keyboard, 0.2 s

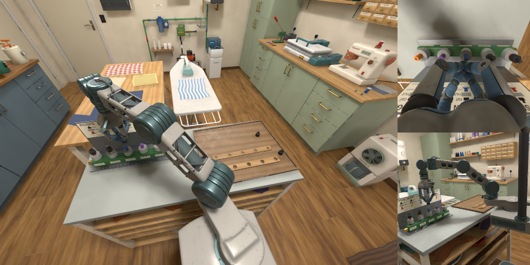R -365 513 471, 0 100 0, -83 0 55, 6, tips 0 -12 157, 12 0 157, 0 13 157, -13 0 157. Base. Head -13 46. Camera 703, 0 72 70, 100 0 0

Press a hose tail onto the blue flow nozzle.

> a6 f1 s1 x6
